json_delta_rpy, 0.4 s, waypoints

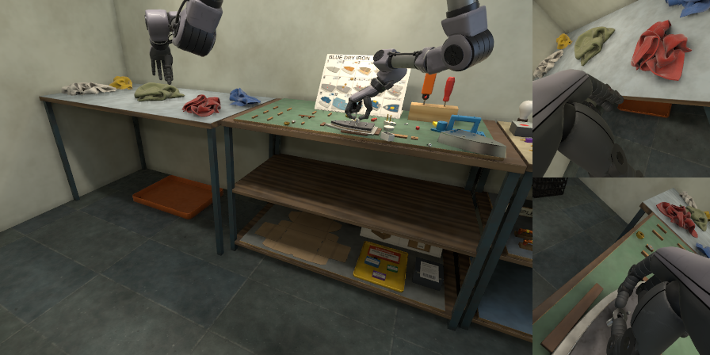R 329 -272 840, 0 3 -100, 58 82 3, 6, tips 15 29 109, 22 55 110, 5 45 65, -12 42 58, -28 39 53. L 592 425 985, 0 0 -100, -100 0 0, 96, tips 15 12 123, 26 -105 124, 5 -106 125, -16 -106 122, -40 -102 103. Base. Camera -680 429 1141, 86 -28 -43, -30 -95 1

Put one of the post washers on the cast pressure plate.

{"right": {"position": {"x": 1.0, "y": -0.1, "z": -2.6}, "grip": 0.00, "thumb": {"thumb_x": 0.9, "thumb_y": 5.9, "thumb_z": -2.6}, "index": {"index_x": -0.9, "index_y": -5.2, "index_z": -3.0}, "middle": {"middle_x": 0.0, "middle_y": 0.1, "middle_z": 0.0}, "ring": {"ring_x": 0.2, "ring_y": -0.7, "ring_z": 0.8}, "little": {"little_x": 0.4, "little_y": -0.7, "little_z": 0.6}}, "left": {"position": {"x": 0.1, "y": 0.1, "z": 0.3}}, "base": {"forward": 0.1, "left": 0.0, "turn_left": 0.0}}
